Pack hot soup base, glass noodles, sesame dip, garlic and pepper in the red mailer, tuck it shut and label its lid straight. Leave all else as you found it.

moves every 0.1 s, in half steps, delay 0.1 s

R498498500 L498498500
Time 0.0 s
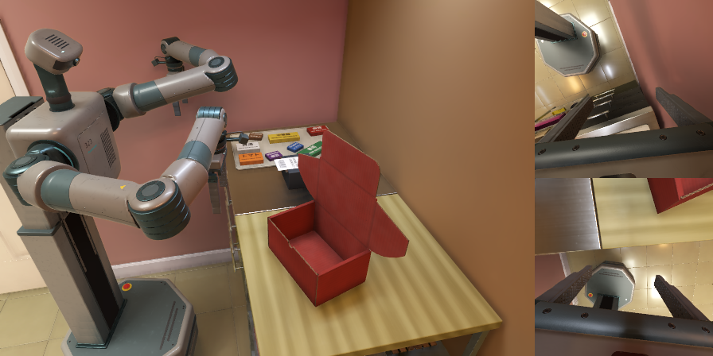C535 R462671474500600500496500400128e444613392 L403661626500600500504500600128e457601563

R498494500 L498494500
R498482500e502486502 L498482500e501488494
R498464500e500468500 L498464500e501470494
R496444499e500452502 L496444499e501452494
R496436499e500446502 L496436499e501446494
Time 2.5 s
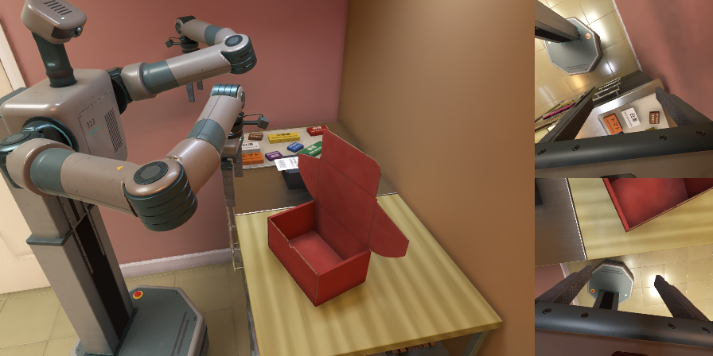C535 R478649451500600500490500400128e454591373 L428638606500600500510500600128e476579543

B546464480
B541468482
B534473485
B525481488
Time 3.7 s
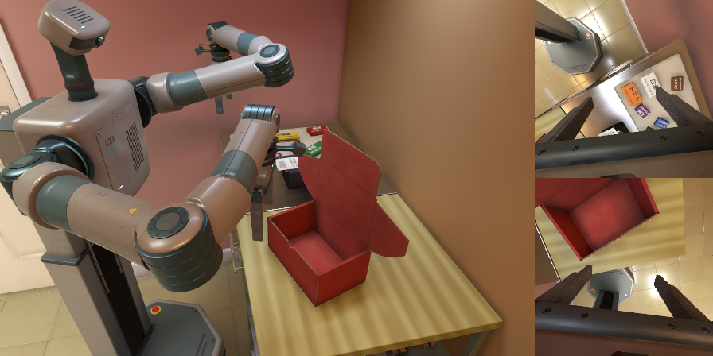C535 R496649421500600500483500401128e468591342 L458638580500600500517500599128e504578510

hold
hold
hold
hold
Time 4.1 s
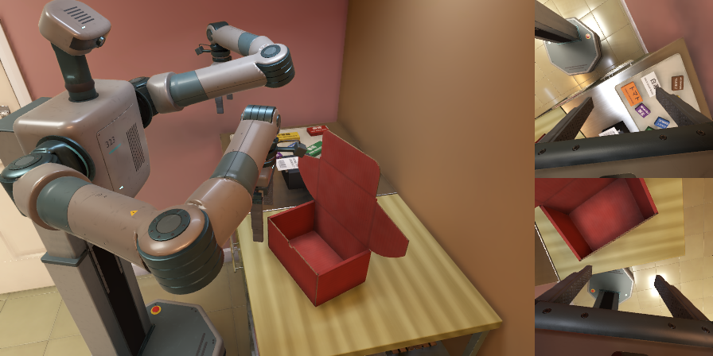C535 R496648421500600500483500401128e468591342 L458638580500600500517500599128e504578510

hold
hold
hold
L494498501500500502500
L492500503499500504500
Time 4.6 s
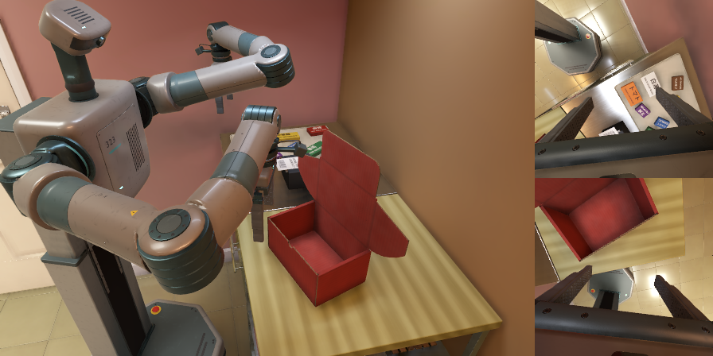C535 R497649421500600500483500401128e468591342 L458638579500600500517500599128e504578510

L487500504497500510500
L485502506496500514500
L481502507495502520500e504520499
L476502511495502523500e504518499
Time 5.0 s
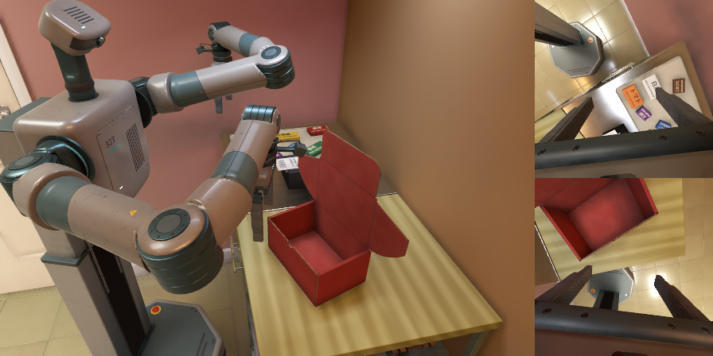C535 R496648421500600500483500401128e468591342 L457638580495600499517502599128e504580511

L470500514496502528500e504522501
L465498519495502534500e507534505
L462496523494502540500e509542505
L461494529494504544500e509544509
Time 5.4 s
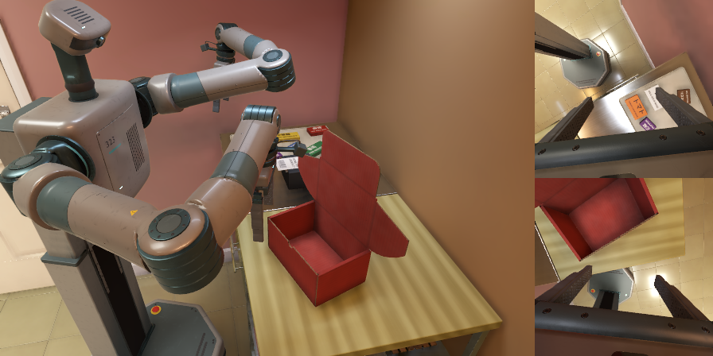C535 R496648421500600500483500401128e468591342 L452639582481598496517508598128e505583512

L460488537495506548500e509546509
L461482543496506552500e508550511
L462476551500508559500e506550513
L465470558501510561500e506554513
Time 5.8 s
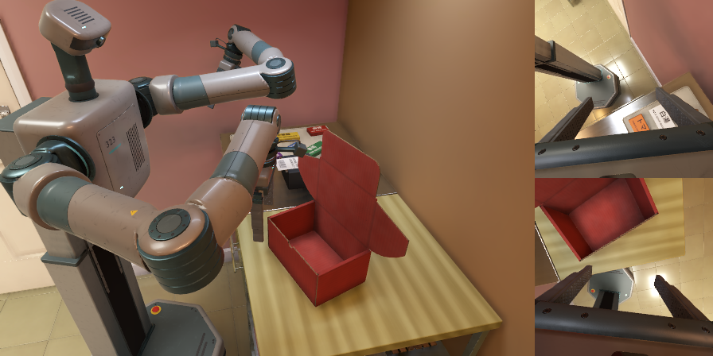C535 R496649421500600500483500401128e468591342 L447637588456589494517515597128e506590515

L472464567503514565500e506562517
Re500498500 L483456578504516567500e506566517
L495452588508520570500e503570519
L510450598510524572500e501572520
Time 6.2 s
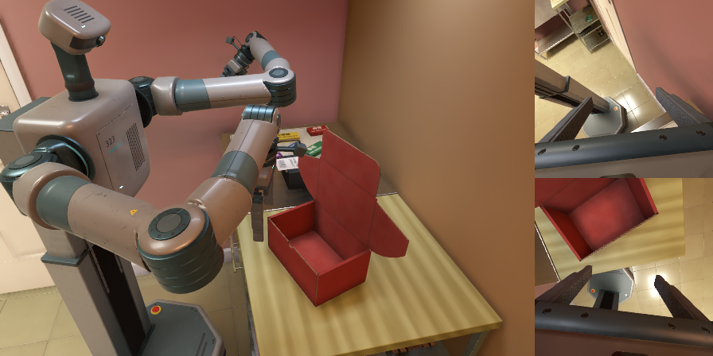C535 R496648421500600500483500401128e468591342 L442632598427568498516521596128e507598518

L527446609512530572500e499572520
L546448618514534573500e497574522
L569452623516540573500e495576523
L593460629516546573500e492578527
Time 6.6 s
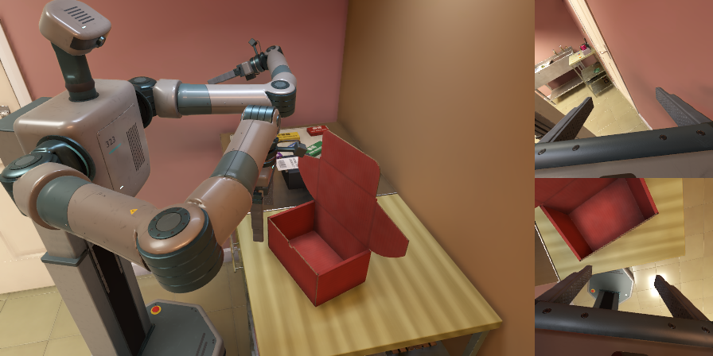C535 R496649421500600500483500401128e468590342 L446624615407533513522523595128e508609522

L618472632516552571500e488584527
L645488632514558569500e486582530
L664500625515562567500e483584532
L668500607512558568500e479580533
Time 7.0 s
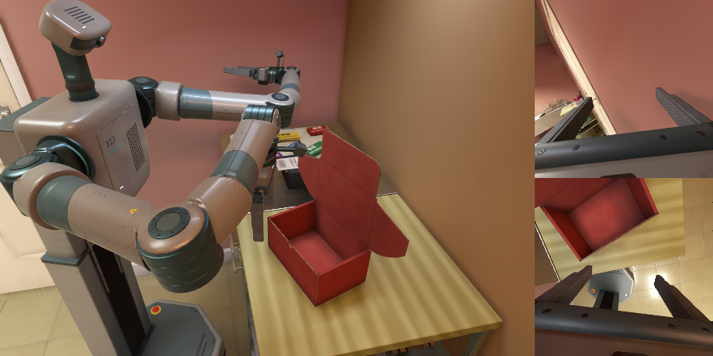C535 R496648421500600500483500401128e468590342 L463619637408492540536527589128e506622527

L653478577516544573500e476578539
L626442538521524578500e475570545
L599402498532502584500e473564549
L585372460544484587500e474554555
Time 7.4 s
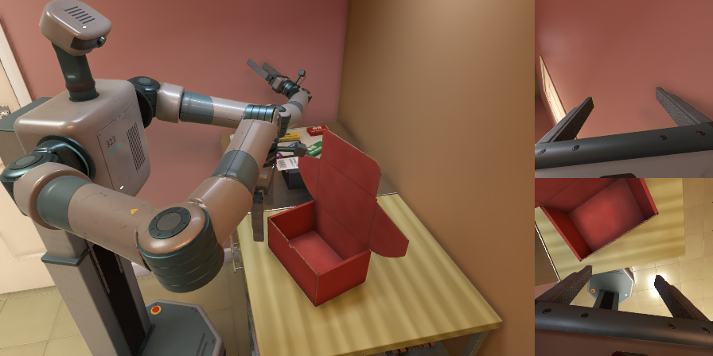C535 R497649421500600500483500401128e468590342 L489617651432456559546537581128e503634534

L583362427554472587500e472550557
L593372402565466584500e469546558
L606394384571464581500e467546562
L617426374577466580500e464546568
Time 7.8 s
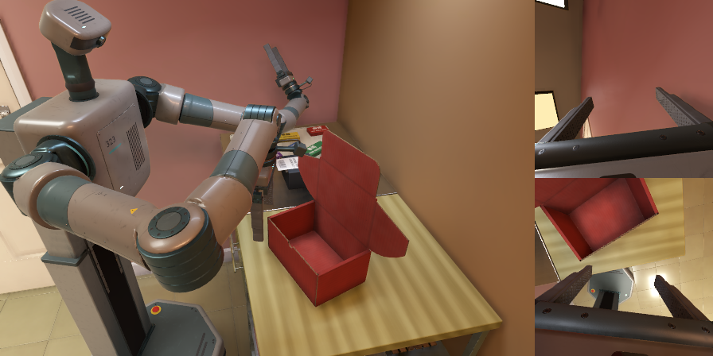C535 R496648421500600500483500401128e468590342 L504597643458416535519530594128e498642542

L619456374585464581500e454548578
L609486390593458584500e437554600
L584506421597448585500
L559516458598440579500
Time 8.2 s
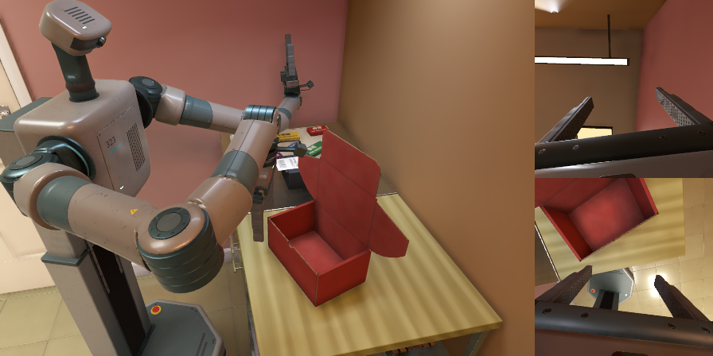C535 R497649421500600500483500401128e468591342 L524587624498401489495489599128e492649553

L538518485595438570500e393542638
L529520498596438562500e387530635
L526528500597442555500e386518629
L528538500598448551500e390502619
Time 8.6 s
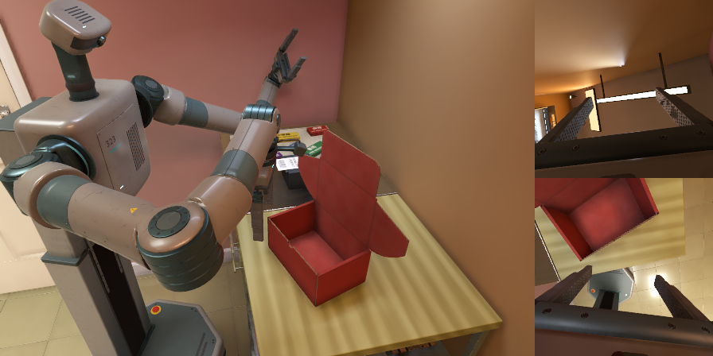C535 R496648421500600500483500401128e468590341 L532591620547427450481436575128e476657575

L528548500598454547500e393490612
L501500496500500500500
hold
hold
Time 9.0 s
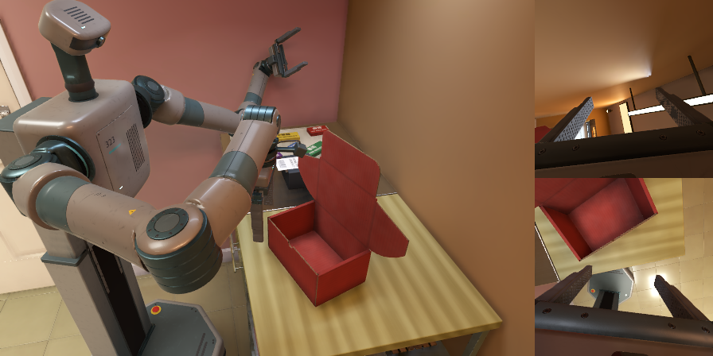C535 R496648421500600500483500401128e468591341 L535593620561446443482419556128e469658583

hold
hold
L503506476508500501497
L511516451516500504491
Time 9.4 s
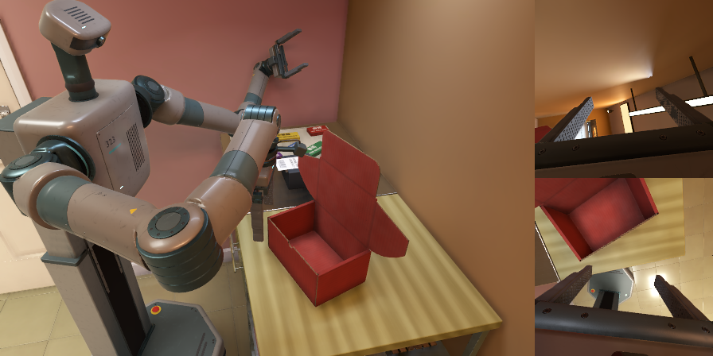C535 R496648421500600500483500401128e468591342 L535594620562447442482419556127e469658583

L521532424525500508500e486534484
L526542407531500509494e478542485
L529552397537500509500e478542483
L531558397539500510494e485536480
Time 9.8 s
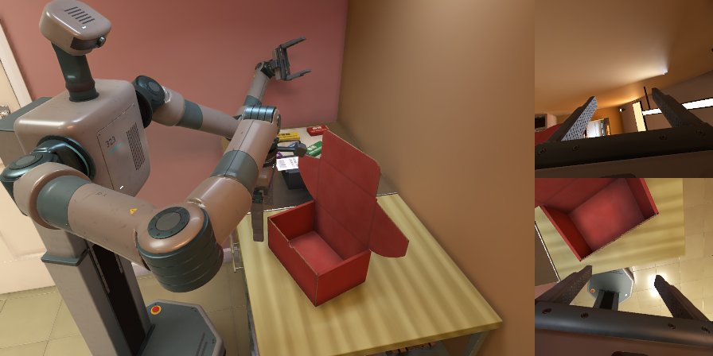C535 R496649421500600500483500401128e468591341 L539599608564458436486411544113e467663581

L530562401541500510500e489530480
L528566407543500512494e488526482
L527568413543500512500
L523568423543498512494
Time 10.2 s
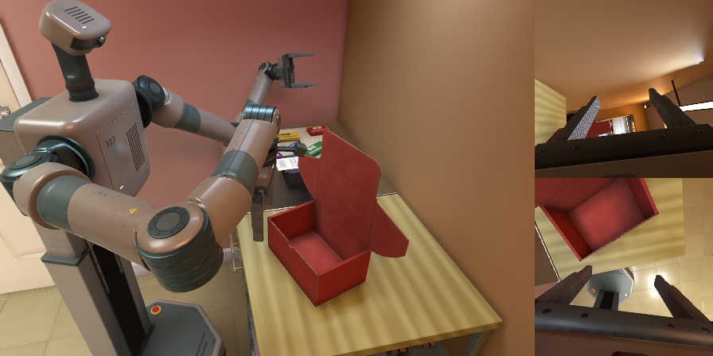C535 R496648421500600500483500401128e468591341 L544610593566477429491403523101e464669578

L522568432543498512500e468518514
L520568442543500512494e460514525
L517568450543500512500
L514568458543500512494
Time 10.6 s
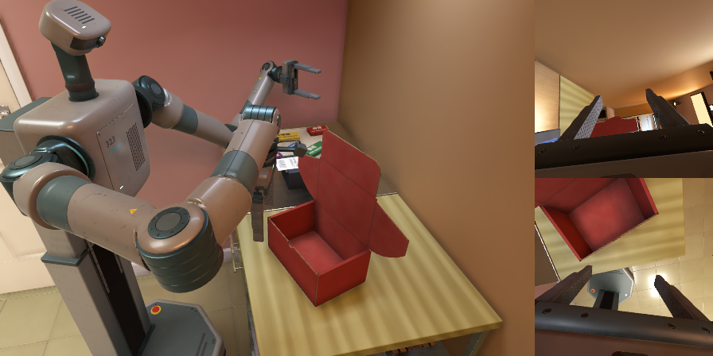C535 R496648421500600500483500401128e468591342 L549622582568500426498400499089e460672578

L513568467543500512500
L512566475543500510494
L508564485543500512500
L507562493543498512497e489492519
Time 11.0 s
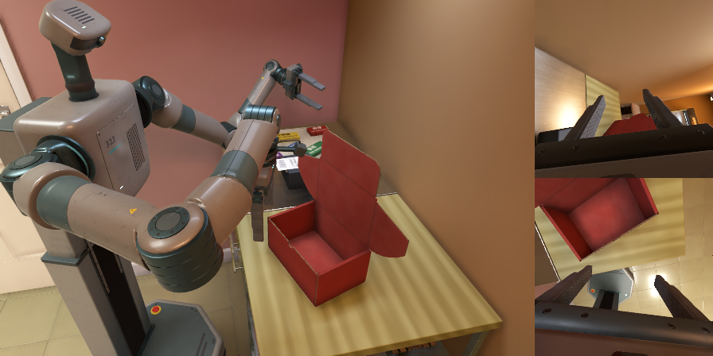C535 R496648421500600500483500401128e468591342 L551633577567522429505403475077e456672582

L504560503543498512500
L503558508543498512500
L502554516543498512500
L499550524543500512500
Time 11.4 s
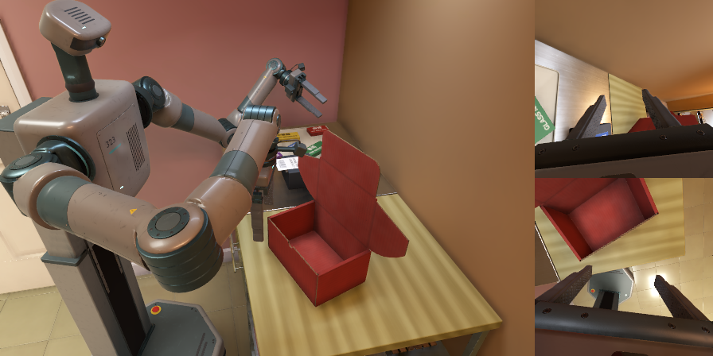C535 R496648421500600500483500401128e468591342 L553643577566542438511413453074e453671586

L495548534543500512500
L494544542543500510500
L491540549543498510500
L490534553541498512500e489468533
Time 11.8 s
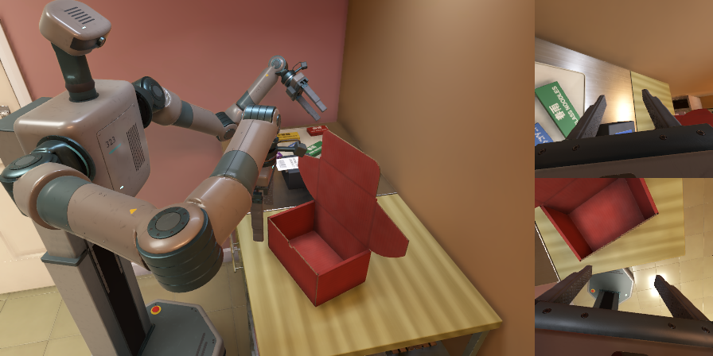C535 R496648421500600500483500401128e468591342 L553652583562560450517427433074e450666592

L489528561541498512500e491464533
L486524567543498512500e491460533
L485520575543498512500e489456537
L484516581543498512500e487454536
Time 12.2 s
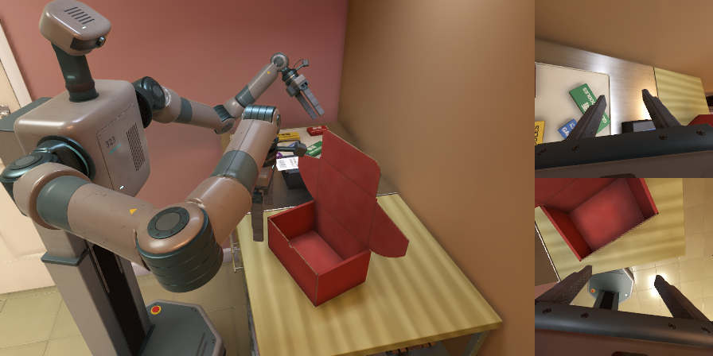C535 R496648421500600500483500401128e468591342 L551657593558574467522446418074e448661598

L481510586543498512500e486452538
L481504592543500512500e487450536
L478498596543500512500
L478494598541500512500
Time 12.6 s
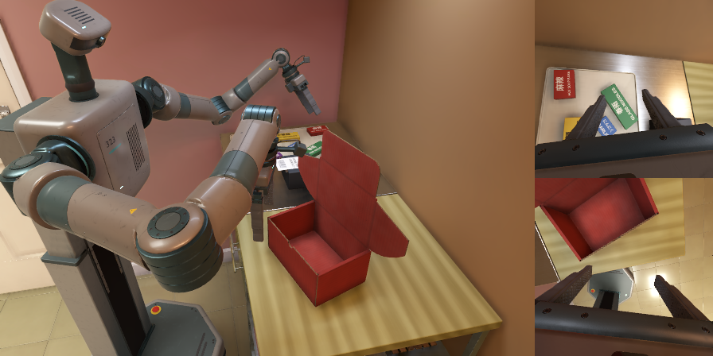C535 R496649421500600500483500401128e468591341 L549659607553584486525469408074e445653604

L478488596539498510500
L479484592537498509500
L483484578531498507500
L485486562525500506500e496472514
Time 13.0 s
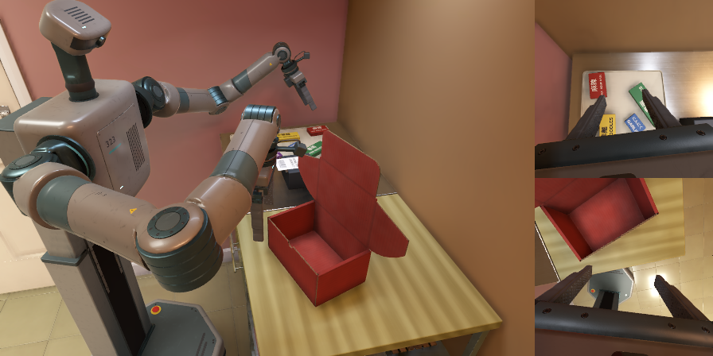C535 R496648421500600500483500401128e468591341 L546658623547588505527491404074e442644610

L488490539516500504500
hold
L495494505
hold
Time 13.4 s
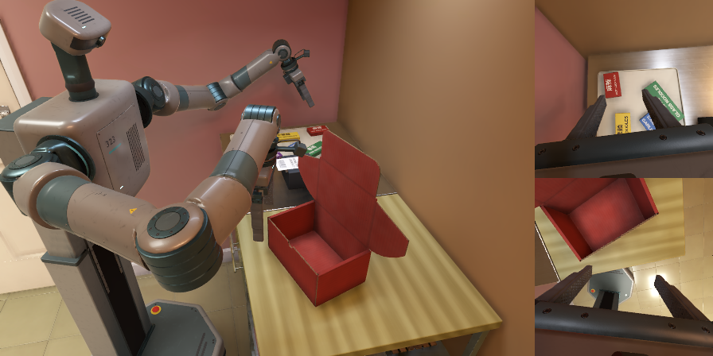C535 R496648421500600500483500401128e468591341 L545657630545588513527500404074e441641612

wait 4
L495496495
L495494495
hold
hold
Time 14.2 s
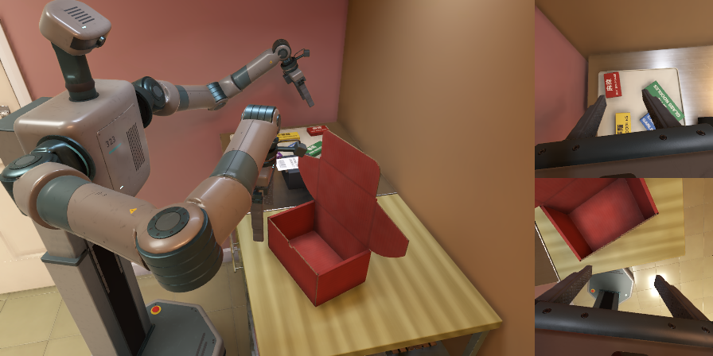C535 R496648421500600500483500401128e468591341 L544656630545588513527500404074e441641612

hold
R498500475501498494460 L505512505500500502500
R497502449500496486460 L514530516499500504500
R497504413499492476460 L528554528499500508500
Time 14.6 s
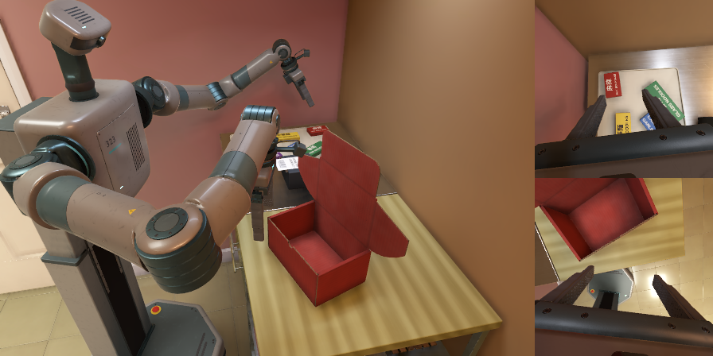C535 R496649420501600500483500401105e467591341 L545657630545589513527500404074e441640612

R496504386501490468460 L537570538499500508500
R497504368499488464460 L544582545497498510500
R498504362500488462479 L547588549496498512500
R498502362498488461500e361524385 L547588551498498512500
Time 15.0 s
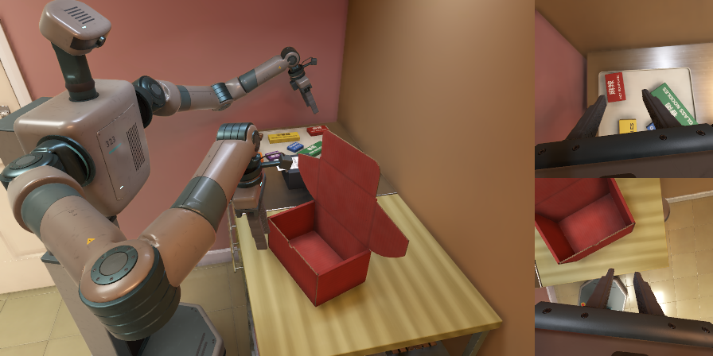C535 R497649402519598501489503401031e455593325 L551669636540591511527500404074e447640610

R497502364498488461500 L545586549499500510500
R495500364498488461500 L536572542499500508500
R496502362496488461500 L528554530499500506500
R496500362496490461500 L516530518
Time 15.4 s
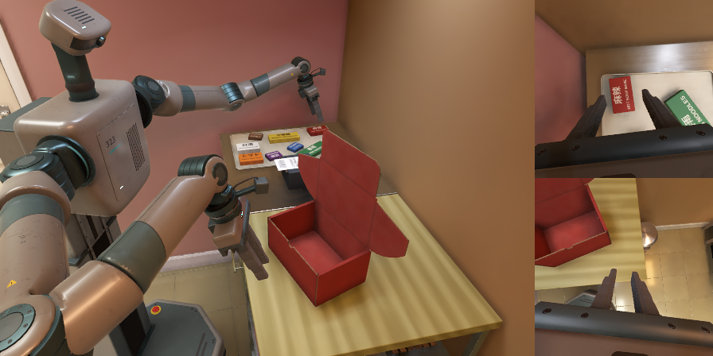C535 R497650380540592502497503400030e431598307 L559683644534594509527499404074e459638603

R495500368496490461500
R494498388497492467500
R495498412496494473500
R496498447
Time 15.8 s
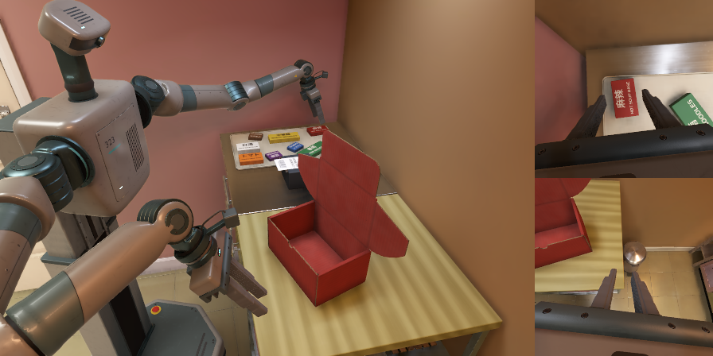C535 R496650359557582503503501400030e402604297 L560686646533594509527500404074e464636601

R500498474
hold
hold
hold
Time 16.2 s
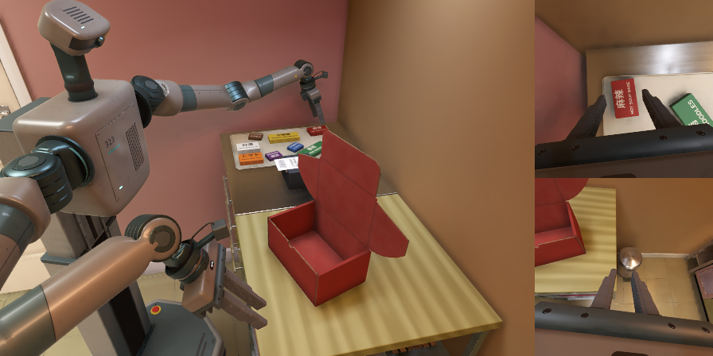C535 R496650355561579502504500400030e393605295 L560686646533594509527500404074e464636600

hold
hold
hold
R494498497
hold
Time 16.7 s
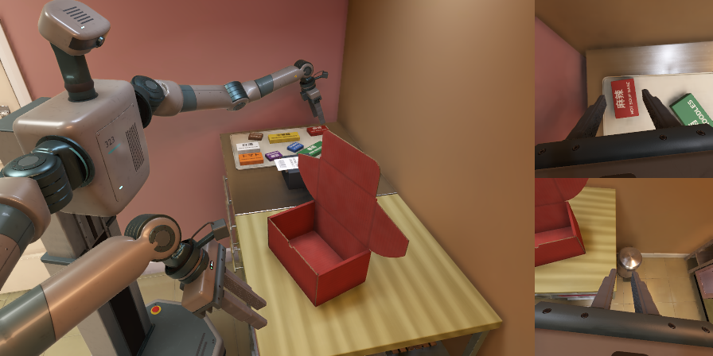C535 R496650355561579502504500400030e393605295 L560686646533594509527500404074e464636600

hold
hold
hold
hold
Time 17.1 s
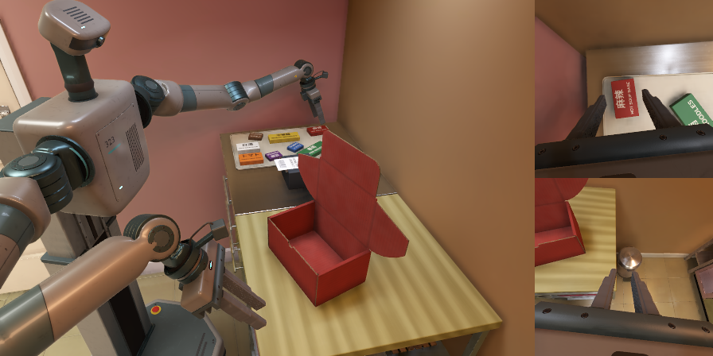C535 R496650354561579502504500400030e392605295 L560686646533594509527500404074e464636600

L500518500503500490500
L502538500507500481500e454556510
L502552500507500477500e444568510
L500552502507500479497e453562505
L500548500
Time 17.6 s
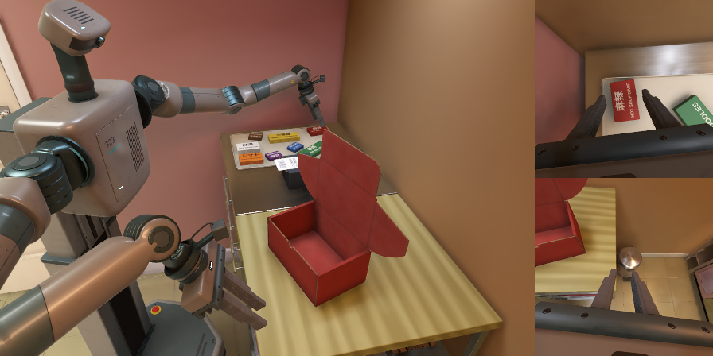C535 R496650354561579502504500400030e392605295 L561691646540591512527500404074e458643602

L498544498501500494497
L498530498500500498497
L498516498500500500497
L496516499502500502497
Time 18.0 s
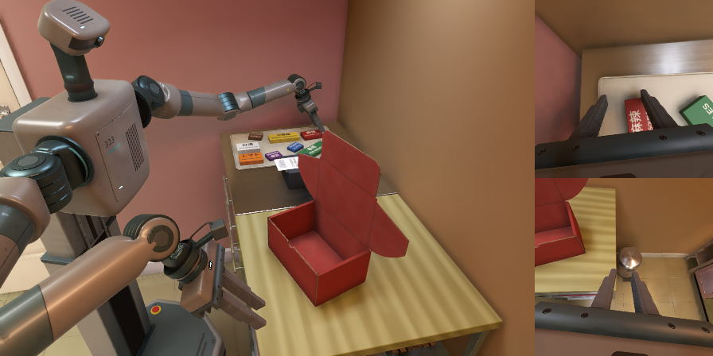C535 R496650354561579502504500400030e392605295 L561697646546588513527500404068e454648602

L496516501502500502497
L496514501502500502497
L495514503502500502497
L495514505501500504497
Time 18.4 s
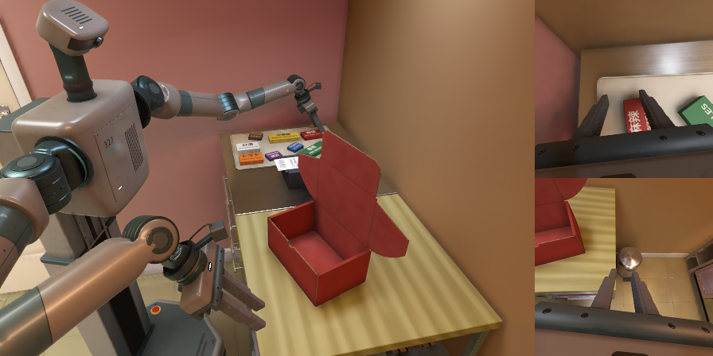C535 R496650354561579502504500400030e392605295 L562697646546588512527499404063e454648602

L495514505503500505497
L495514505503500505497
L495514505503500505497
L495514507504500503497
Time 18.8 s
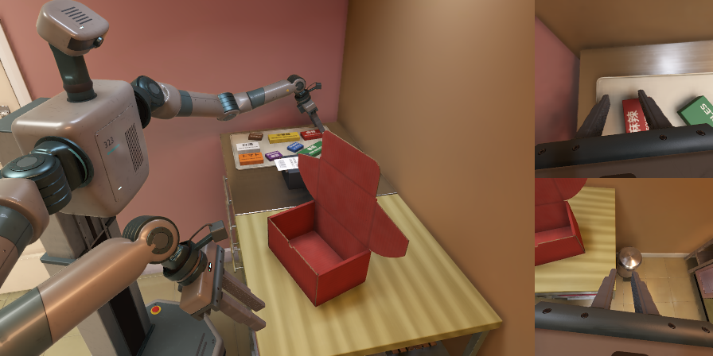C535 R496650354561579502504500400030e392605295 L562697645546588512527499404059e454648602

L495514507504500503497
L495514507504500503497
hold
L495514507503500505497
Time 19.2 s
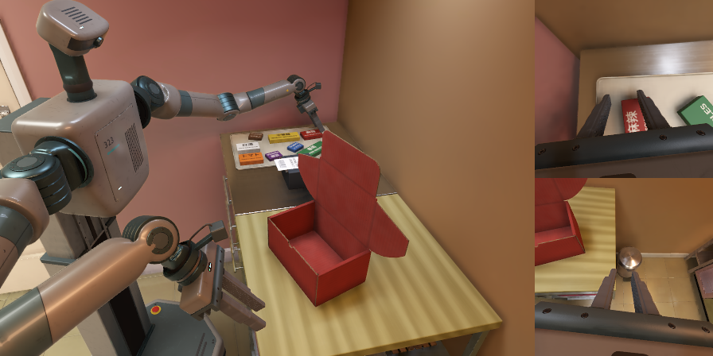C535 R496650354561579502504500400030e392605295 L562697645547588512527499404054e454648602

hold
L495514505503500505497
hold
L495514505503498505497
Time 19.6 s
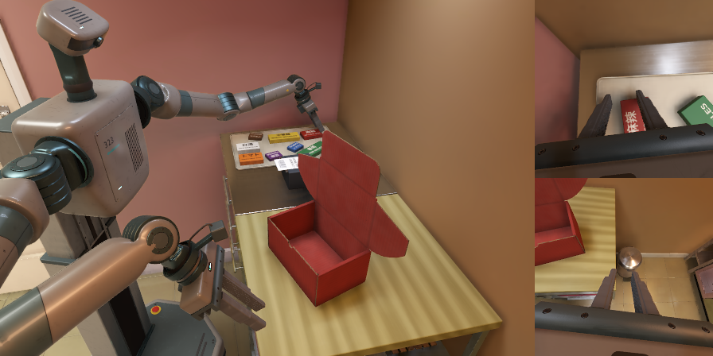C535 R496650354561579502504500400030e392605295 L562697645546588512527499404050e454648602

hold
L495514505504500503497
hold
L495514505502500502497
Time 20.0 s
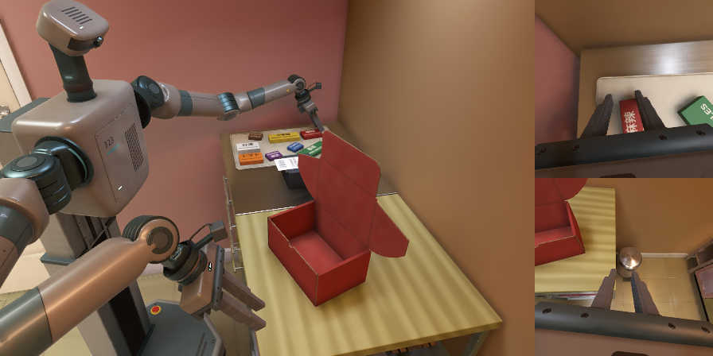C535 R496650354561579502504500400030e393605295 L562697645546588512527499404046e454648602

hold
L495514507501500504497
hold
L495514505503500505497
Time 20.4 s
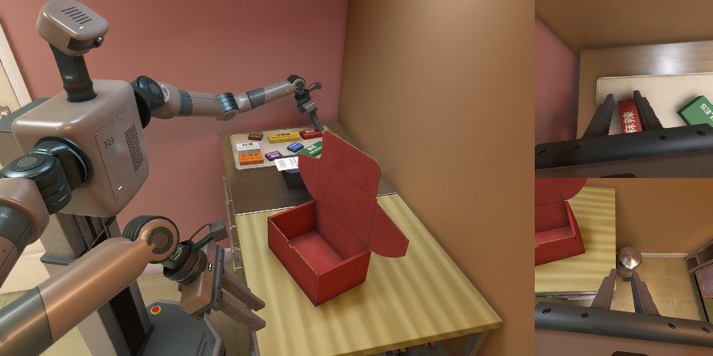C535 R496650354561579502504500400030e392605295 L562697645547588512527499404042e454648602

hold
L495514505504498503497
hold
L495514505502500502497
